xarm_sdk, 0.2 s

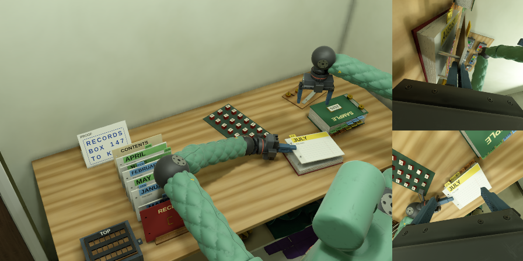R 550 -571 258, 0 0 -100, -75 -66 0, 102. L 528 -458 73, -69 -72 -9, -4 -9 99, 5. Base. Camera -101 680 1388, 52 -49 -70, -68 -73 -1
right.set_servo_cartesian([549.6, -570.9, 258.2, -179.8, 0.1, -48.3])
right.set_gripper_position(790)
left.set_servo_cartesian([528.1, -457.8, 73.0, 95.4, 2.1, -43.5])
left.set_gripper_position(35)
base.move(0.0, 0.0, 0.0)

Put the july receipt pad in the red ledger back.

right.set_servo_cartesian([549.7, -570.8, 258.2, -179.8, 0.1, -48.3])
left.set_servo_cartesian([528.4, -457.6, 63.3, 95.4, 2.2, -43.5])
left.set_gripper_position(0)
base.move(0.1, 0.1, 0.0)
